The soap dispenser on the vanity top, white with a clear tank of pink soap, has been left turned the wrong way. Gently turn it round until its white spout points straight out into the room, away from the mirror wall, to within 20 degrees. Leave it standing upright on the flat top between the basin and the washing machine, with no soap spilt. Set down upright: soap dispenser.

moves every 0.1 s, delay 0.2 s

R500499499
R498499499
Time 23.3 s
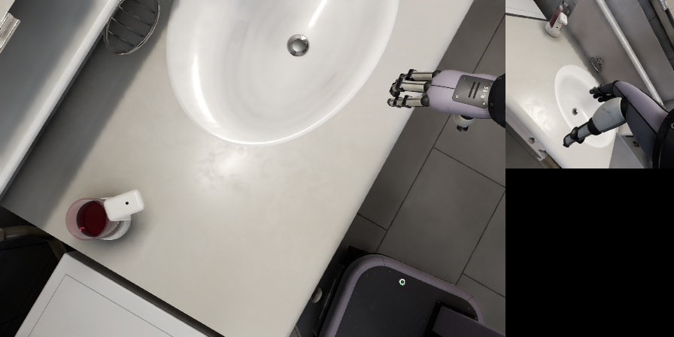C585 R559668280500600500408500539081t513490603i518589604m503590605r489590602e580605202

R491501502502499500500
R478503507505499500500e494503503
R460505513509498500500e491506506
R441508517512497501500e487509509
R421511517514496503500e482513512
R403513512515496507500e479516513
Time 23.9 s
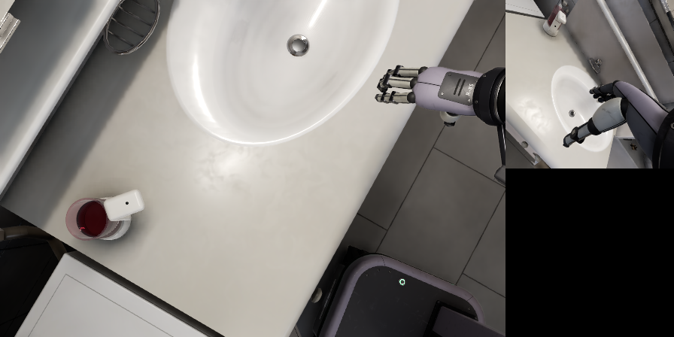C585 R554669283500600504408498538081t513490603i518589604m503590605r489590602e579606203

R387515502514497512500e476519514
R376516489512500516500e475522515
R372516474507503520500e475525515
R374515461502507524500e475528515
R383512451496511526500e476530515
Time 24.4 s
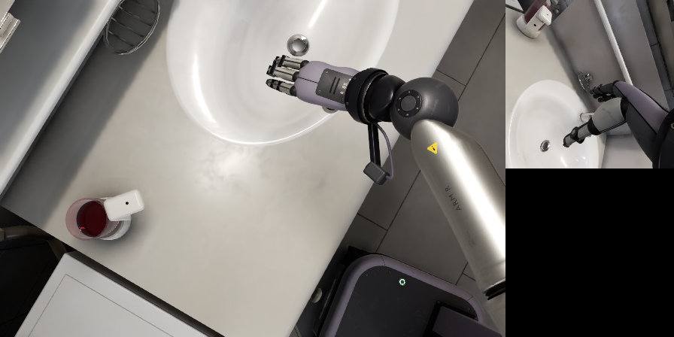C585 R513675288490597524407482532081t513490603i518589604m503590605r489590602e570613209

R398509445489515526500e477530515
R415505444482519523500e479531514
R433504448476523520500e480531512
R450504454473524516500e481531508
R465505461472525512500e484529506
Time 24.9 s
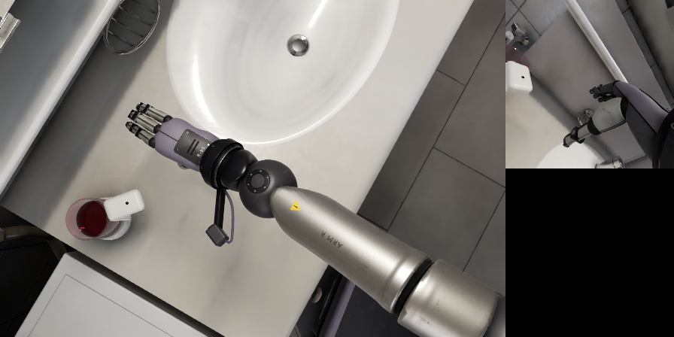C585 R465680270462590522425456549081t513490603i518589604m503590605r489590602e560625216

R478506467471523508500e488525505
R488506473473520504500e491521505
R495506480476516502500e493517505
R499505485481512500500e495513504
R500503490487508500500
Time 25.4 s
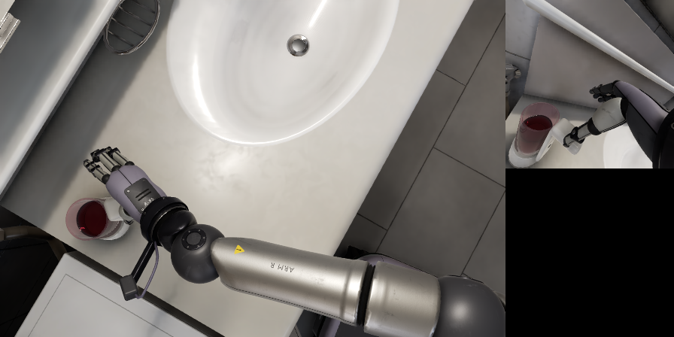C585 R448683253451587502455473585081t513490603i518589604m503590605r489590602e554637219

R501501494493504500500
hold
hold
hold
hold
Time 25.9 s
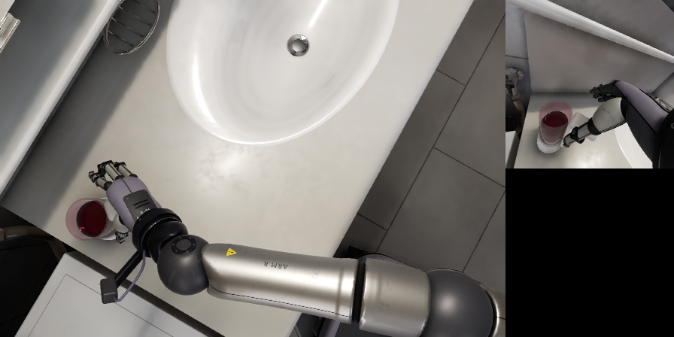C585 R448685249450586491466490593081t513490603i518589604m503590605r489590602e553640220

hold
hold
R501498498
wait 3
R501504498t500505501i500495501m500494500r500494500
R501510497t500512501i500488501m500488500r500488500
R500518497i500487501m500488500r500488500
R500521497i500494500m500498500r500495500
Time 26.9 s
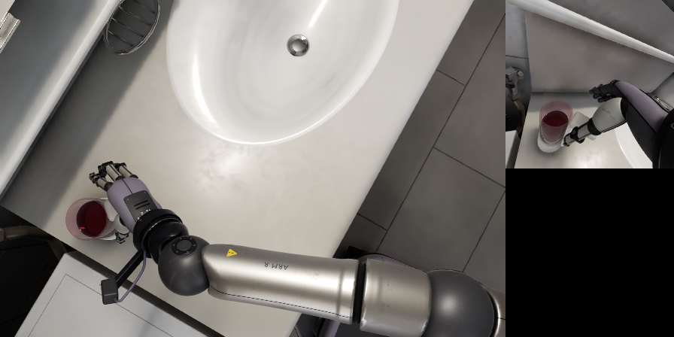C585 R448685249450586491466489593081t513492604i518586605m503587605r490587602e553640219

R500519498t500512501i500495501m500497500r500495500
R501514498t500503500i500498500m500497500r500497500
Rt500512500i500494500r500496500
Rt502526496i500485499m500492500
Rt500501500i500501500m500499500r500499500
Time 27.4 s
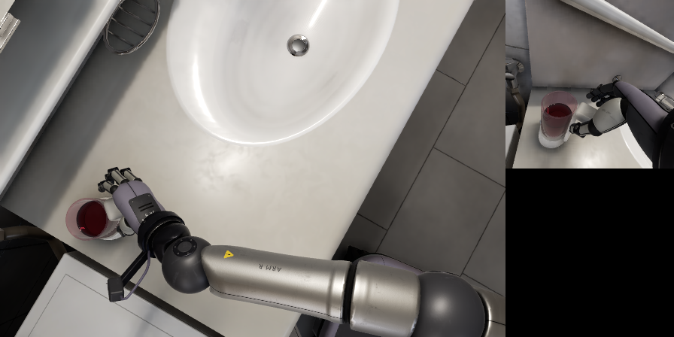C585 R448693248450586491466490593056t513506605i518574606m503577605r490576602e551642219

Rt500490500m500499500
Rt499481501
Rt500490500i500503499
Rt500497500
R500500499t500503500i500497500m500495500r500495500
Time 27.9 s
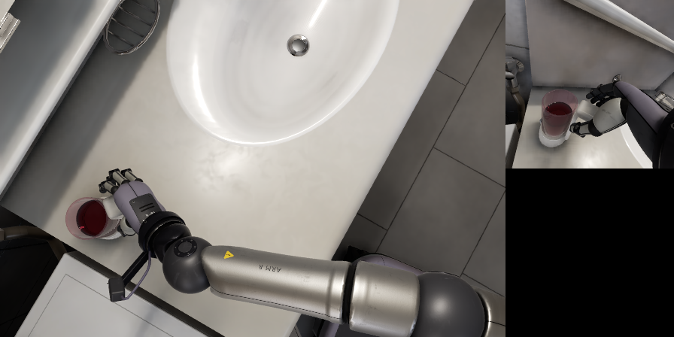C585 R448693248450586491466489593056t513505605i518574606m503574605r490574602e551642219

R500502499i500495500
Ri500495500m500495500r500495500
R500501499t500503500i500495500m500495500r500495500
Ri500495500m500495500r500495500
Rt500503500i500495500m500495500r500495500
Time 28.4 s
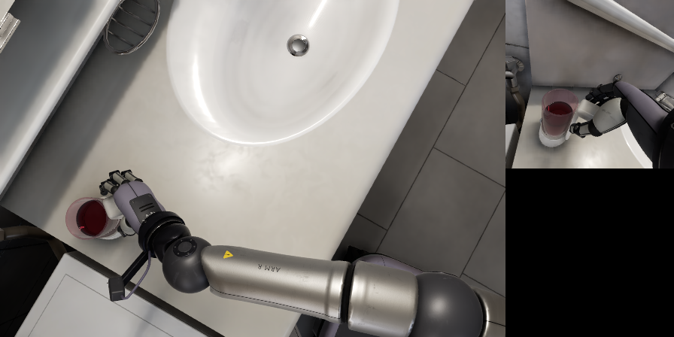C585 R448694248450586491466489593050t513507605i518569605m503569605r490569602e551643218

Rt500503500i500495500m500495500r500495500
Rt500504500i500495500m500495500r500495500
Ri500495500m500495500r500495500
Rt500504500i500495500m500495500r500495500
Rt500505500i500495500m500495500r500495500
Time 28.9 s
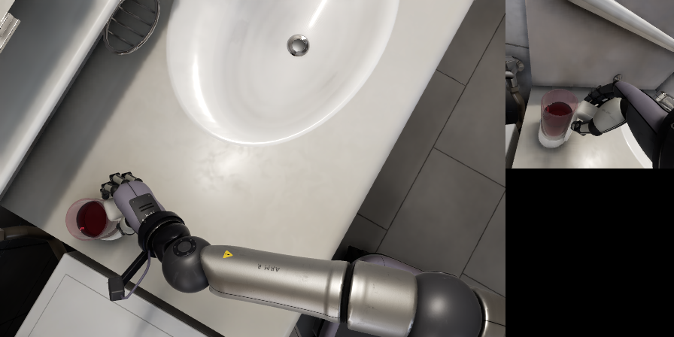C585 R448694248450586491466489593038t513511605i518562605m503561605r490561602e551643218

Rt500506500i500495500m500495500r500495500
Rt500501500i500499500m500494500r500495500
Rt500511498i500495499m500497499r500495500
Rt501523494i500489496m500496497r500497499
R501496499t502532490i499485495m500494497r500496499
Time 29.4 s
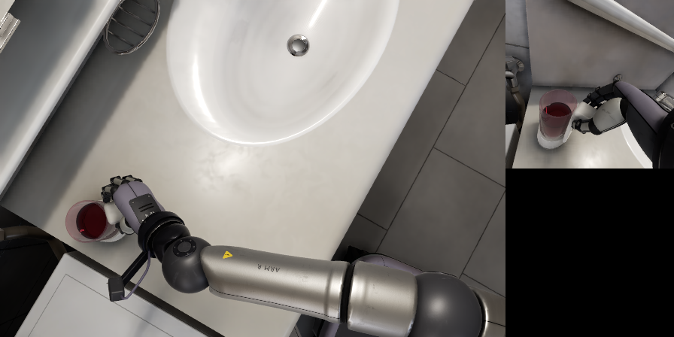C585 R447694248450586491466489593031t513513605i518558606m503556606r490555603e551643218

R501494499m500493497r500495498
R501493499t502530490i499483495m500490497
R501494499
hold
hold
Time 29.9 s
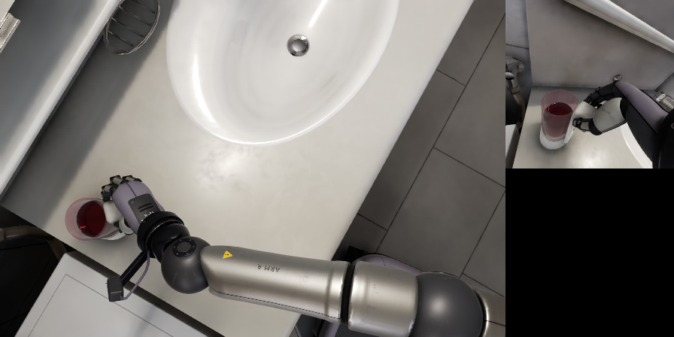C585 R447693248450586491466489593028t514516605i517557605m503556605r489554602e551643218

hold
Rt500530490i500482494r501496499
R502498499500501500500
R504498498500502500500
R508498497500506500500
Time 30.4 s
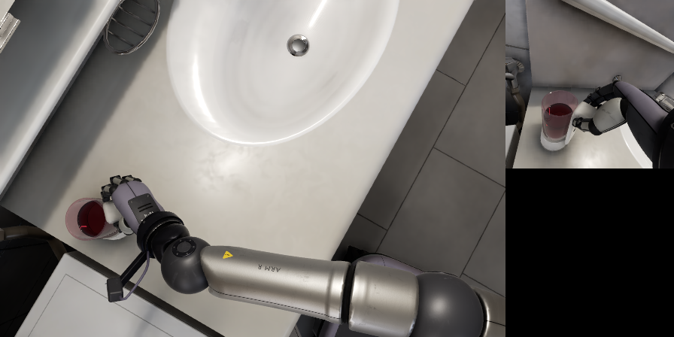C585 R447693248450586491466489593028t514516605i517557605m503556605r489554602e551642218

R513497497500510500500
R517497495500514500500
R521497494500517500500
R523498493500519500500
R523498492500520500500e502488482
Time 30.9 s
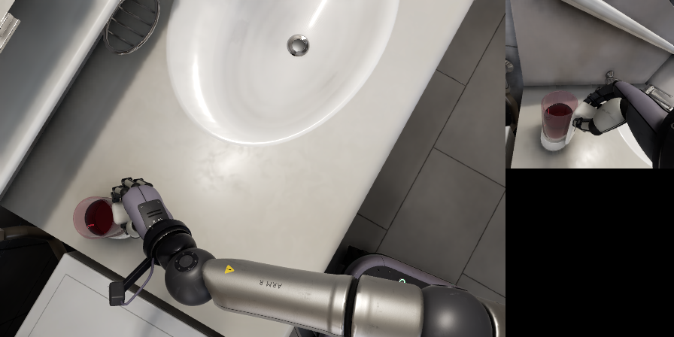C585 R452692248449586497477490597028t513516605i517557605m503556605r489554602e552639215

R523498490500521500500e501491483
R522498489501521500500
R521498487501521500500
R520498485500520500500t499530490
R520499484500520500500e498502489
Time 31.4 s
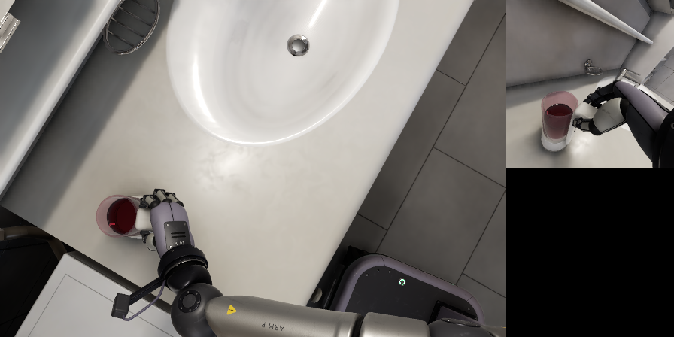C585 R461692245451586512507490599028t513516605i517557605m503556605r489554602e552634207

R519500483500520500500e497504492
R518501484500519500500e496506494
R515502485500517500500e495508496
R512502488500513500500e496507498
R507502492
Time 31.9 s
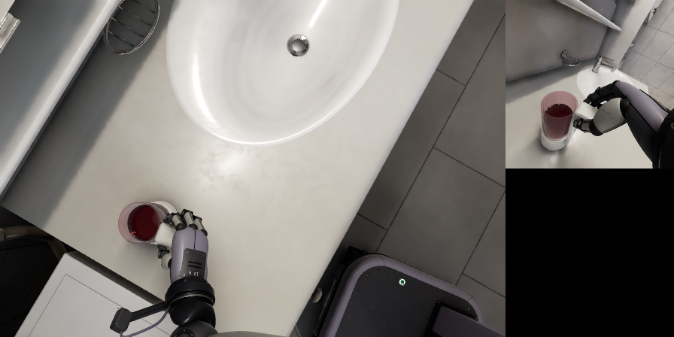C585 R468693239456586526535490593028t512515605i517557605m503556605r489554603e551634202

hold
hold
hold
hold
hold
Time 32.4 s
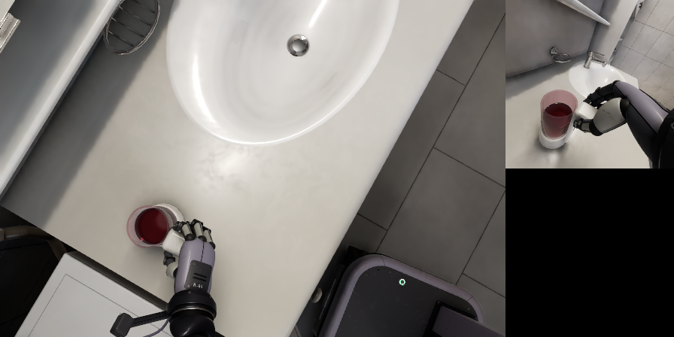C585 R471694236459586530543490590028t512515605i517557605m503556605r489555603e551636201

R501500500
hold
Rt502530490i500483494r501494498
hold
hold
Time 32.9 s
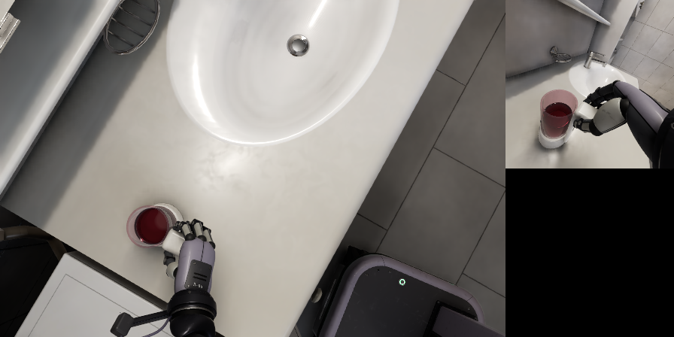C585 R471694236459586530543490590028t512515605i517557605m503556605r489555603e550636201

R500500499t500516497i500491498m501495498r500497499
Rt499500500i500500501m500501500r499500500
Rt500499500i500502500m500502500r500502500
Rt499498500i500503500m500503500r500503500
Rt499497499i500504499m500504500r500504500
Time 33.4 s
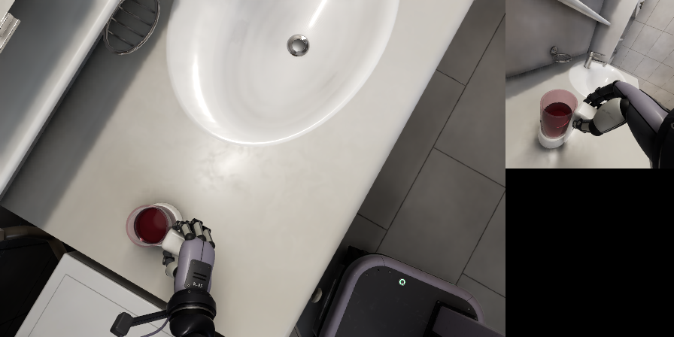C585 R470694237458586530543490590031t512514605i517558606m503557606r489555603e550636201

Rt500494500i500508500m500508500r500511500
Rt500489500i500514500m500515500r501514500
Rt501485500i500519500m500520500r501520500
Rt501489500r500515499
Ri501508499r500510499
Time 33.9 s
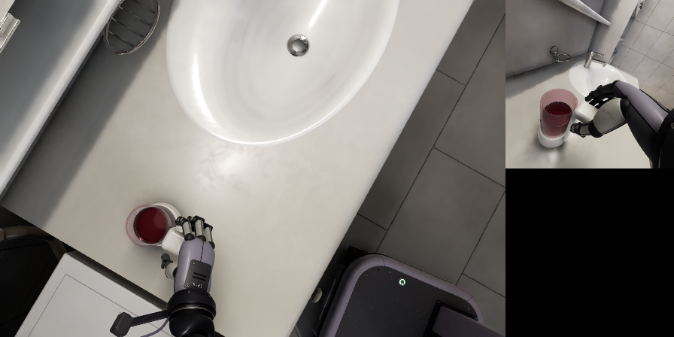C585 R470694236459586530543490590051t512505605i517569606m503569606r489568603e550637201

Rt500499500
hold
R501496499
R501491499m501500500
R502480499
R503467499
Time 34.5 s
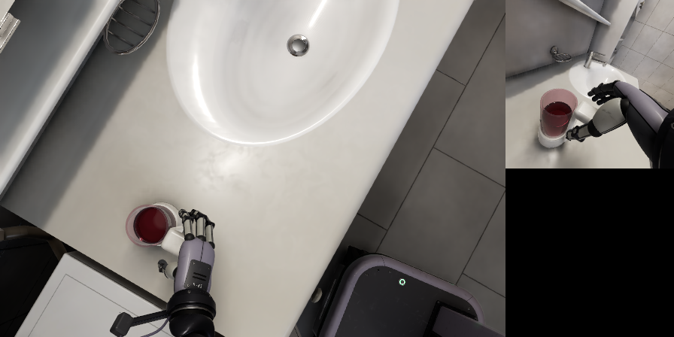C585 R470694236459586530543490590071t513497605i518581605m503581606r490581602e550636201

R511456497
R523451494
R536454490e533453498
R547463487
R547475487
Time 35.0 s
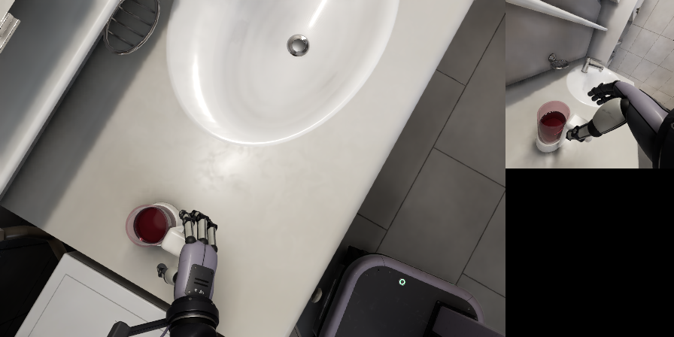C585 R473681236459586530543490590071t512497605i518581605m504581606r490581602e555628200

R539485490
R526493493
hold
hold
hold
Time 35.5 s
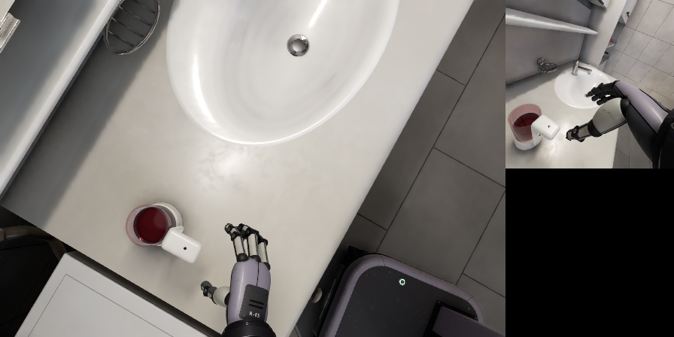C585 R490670231458586530543490590071t512497605i518581605m504581606r490581602e569612198

hold
hold
hold
hold
hold
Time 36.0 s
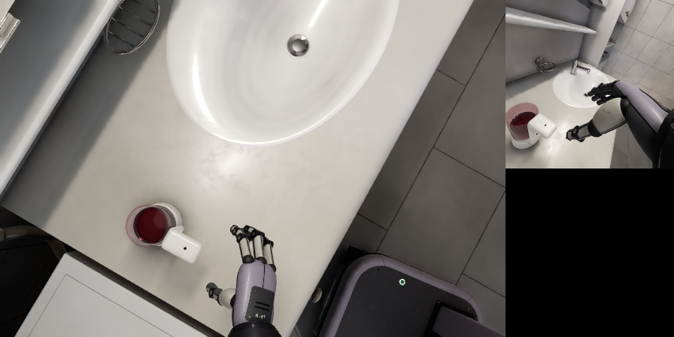C585 R491670231459586530543490590071t512497605i518581605m504581606r490581602e570611198

hold
R501499499
hold
hold
hold
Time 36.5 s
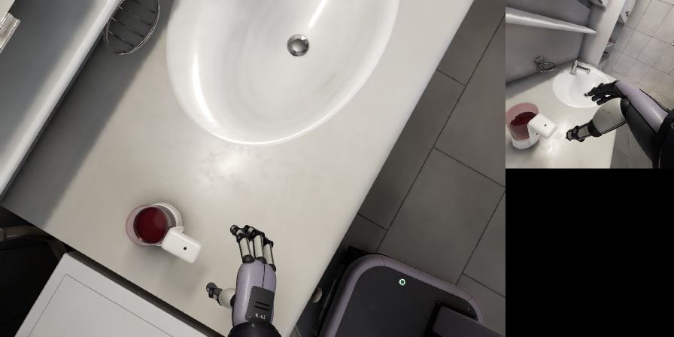C585 R491670231459586530543490590071t512497605i518581605m504581606r490581602e570611198

done
